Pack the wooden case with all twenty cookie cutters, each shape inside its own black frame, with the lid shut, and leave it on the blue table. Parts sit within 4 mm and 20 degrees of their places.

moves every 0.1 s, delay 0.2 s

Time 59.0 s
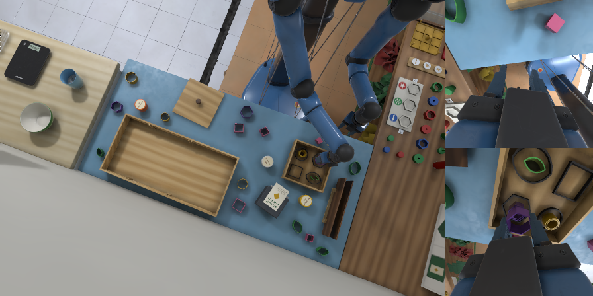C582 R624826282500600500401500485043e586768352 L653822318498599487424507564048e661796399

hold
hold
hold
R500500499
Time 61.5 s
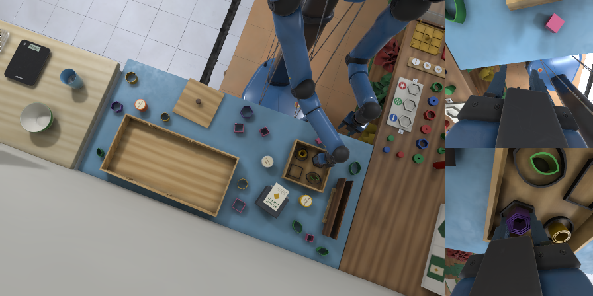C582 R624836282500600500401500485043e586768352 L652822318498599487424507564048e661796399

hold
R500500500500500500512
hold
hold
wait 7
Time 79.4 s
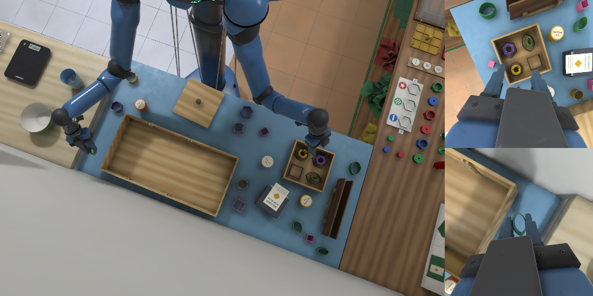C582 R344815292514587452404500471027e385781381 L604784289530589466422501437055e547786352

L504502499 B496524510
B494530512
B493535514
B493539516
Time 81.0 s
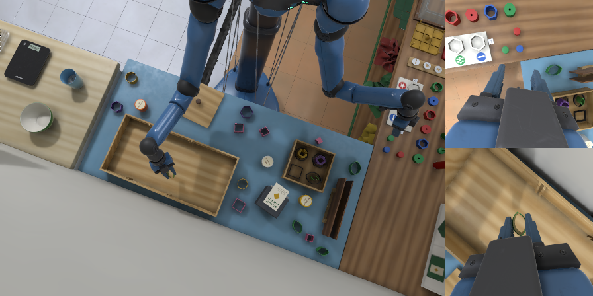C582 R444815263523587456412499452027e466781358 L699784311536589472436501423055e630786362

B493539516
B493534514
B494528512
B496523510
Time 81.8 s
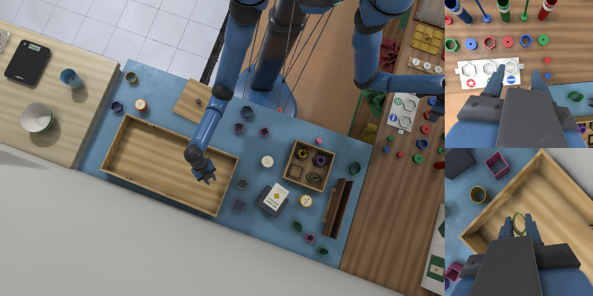C582 R488814256527587458417499445027e501781353 L738784327538589475443501418055e665786371

hold
hold
hold
hold
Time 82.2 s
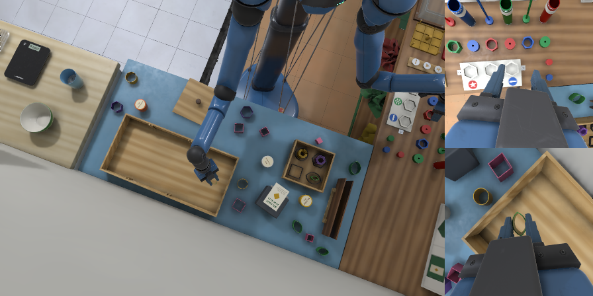C582 R490815256527587458417500444027e503781353 L739784327538589476444501417055e666786371

R506499500500499500500 L497502498500501500480
R513499501500498500500 L491504494
R523499501500497500500 L481507489499502499500
R533499501500496500500 L472510484498503498500
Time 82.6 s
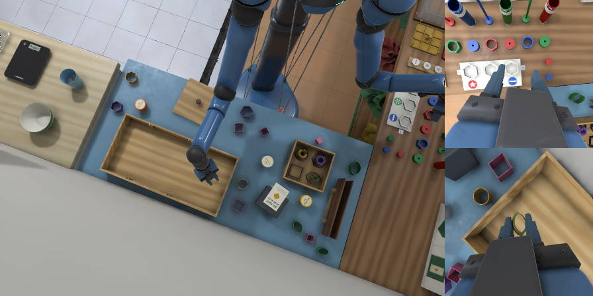C582 R490815256528587458417500444027e503781353 L739784327538589475443501418055e666786371

R544499501500494500500 L464514480498505497500
R551499501500493500500 L459517479497506497500
R554498501500492499500 L456518480497506497500
R555499502500492499500 L455518481497505498500
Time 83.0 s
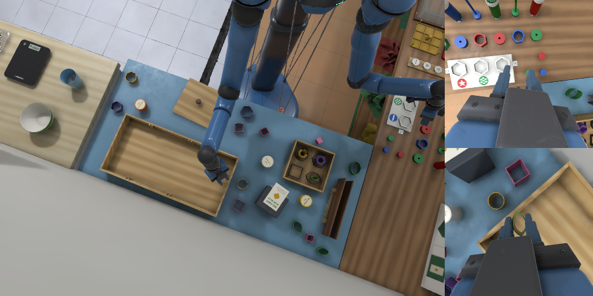C582 R505814256530587460421499439027e509783354 L727789320539588472439502420035e656790373

R554498502500493500500 L454518482497506498500
R554498502500493500500 L453519484497506497500
R554498502500492499500 L452519486497506497500
R554498502500492499500 L452519488497506498500
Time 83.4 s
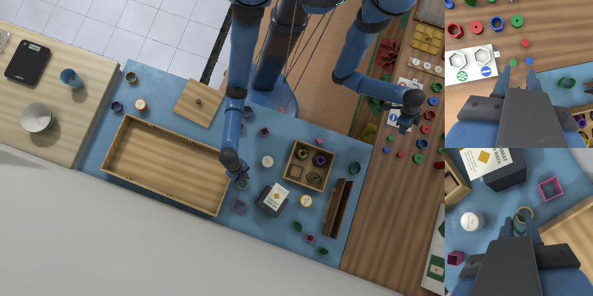C582 R529814257534587464428499430027e517784354 L707797312540585465433501426035e641795380

R554498502500492500500 L452518490497506498500
R554499502500493500500 L452519492496506498500
R554499502500493500500 L451519494496506498500
R554500502500492500500 L451519496497506498500
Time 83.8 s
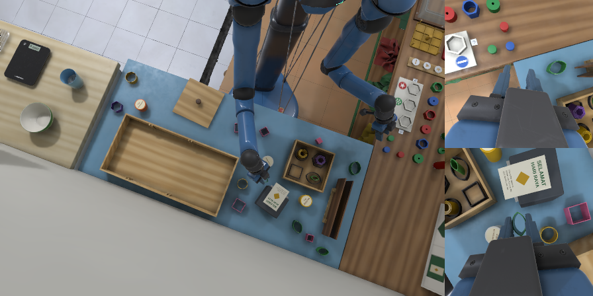C582 R553813257538587469437500422027e526783353 L686806306541581458427501432035e630796393

R553503501500493499500 L451519498497506499500
R552508501500493499500 L451519499496506499500
R552511502500493500500 L450518501496507498500
R552512502499493500500 L450519503497507498500
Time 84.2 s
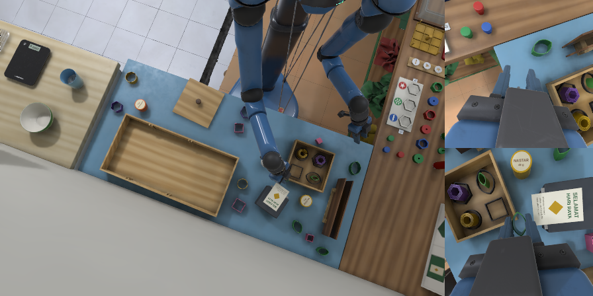C582 R577814258542587473446500416027e534780350 L664814304539578451421501438035e627795408

R552513502499493499500 L451519506497506499500
R551513502500493499500 L453518507497505499500
R544511501500494500500 L459516507497505499500
R536509501500495500500 L466514506498504500500
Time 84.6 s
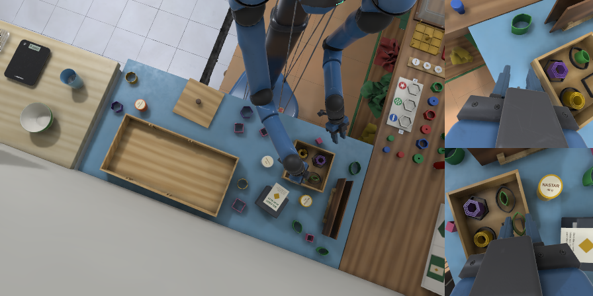C582 R600819259545587478456500410027e544775346 L642822306537573443416500446035e635793417

R525506501500496500500 L476511505499503500500
R514503500 L486507503499502500500
R506501500 L493503502
hold
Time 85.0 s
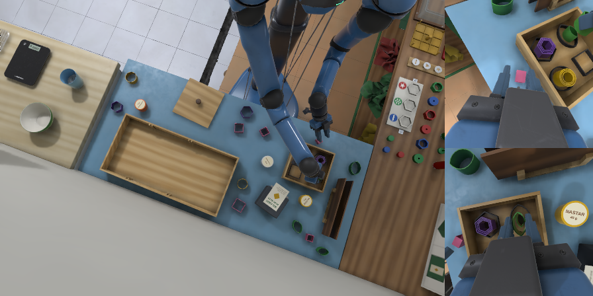C582 R617824259546587482463500407027e553768341 L627828309534571438413500451035e642792416

L500500500
R499500500500499500500
hold
hold
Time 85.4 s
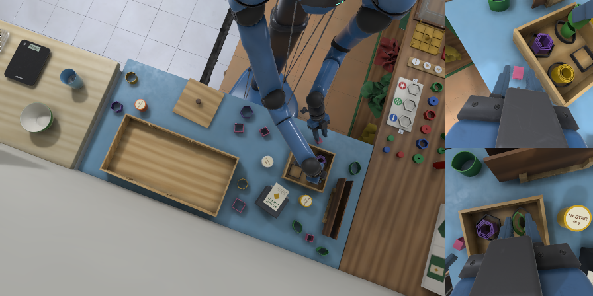C582 R618824259546587482464500407027e554767340 L625829309534570438412499452035e643792416

R499505499499500499500 L499505500
R497510499 L498511500
R497509499 L499513500
R499505499 L499512500
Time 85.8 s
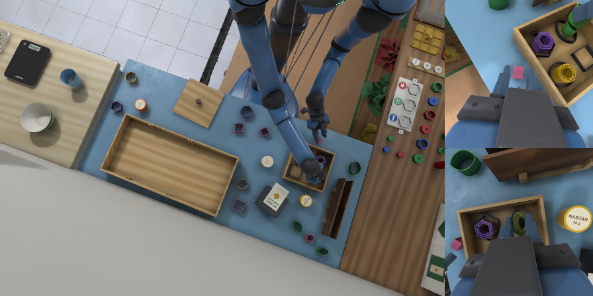C582 R618826259547586482464499407027e554767340 L625831309534571438412499452035e643792416

R500507500 L500512500501500500500
R500511501 L500512500
R500513500 L500509500
R500513500 L500504500
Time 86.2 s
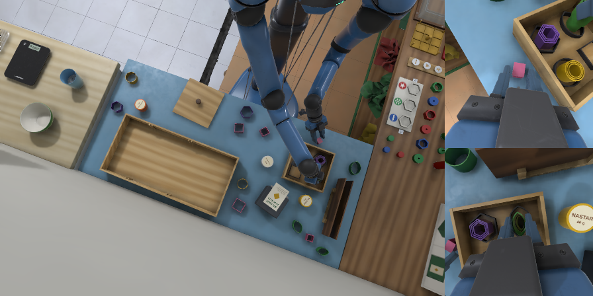C582 R617830259547586481464499407027e553767340 L625836309534571438412500452035e643792416

R500509500
R500505500
hold
hold
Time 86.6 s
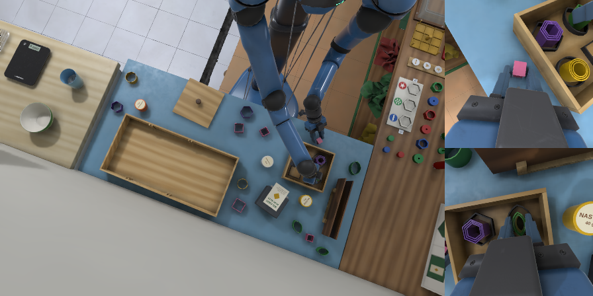C582 R617834259547586481464499407027e554765339 L625838309534571438412500452035e643792415

R500500500500500500512 L500500500500500500465
hold
hold
hold
hold
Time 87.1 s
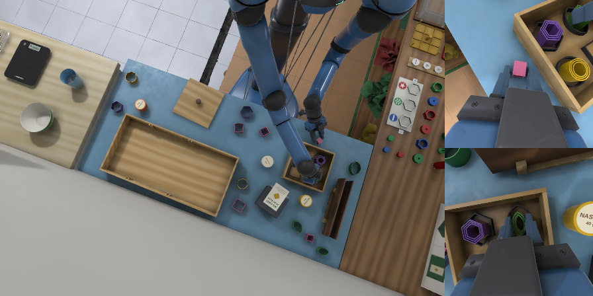C582 R617835259547586481464499407035e554765339 L625838309534571438412500452035e643792415

hold
hold
hold
hold
hold
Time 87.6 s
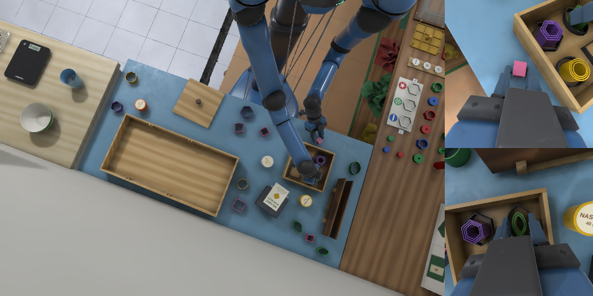C582 R617835259547586481464499407039e554765339 L625838309534571438412500452026e643792415

R500499501 L500499501
R500494501 L500495501
R500487500 L499488500
R496476501500501500500 L498478498502499501500
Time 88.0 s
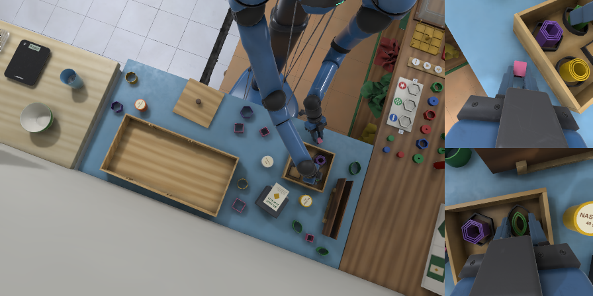C582 R617834259547586482464499407039e554765339 L625838309534571438412500452023e643792416

R489469504500503500500 L497470495505497503500
R472476510500507500500 L494470491509495505500
R456488515500511500524 L491474488513494507500
R448495518500514500500 L490483486514493509500
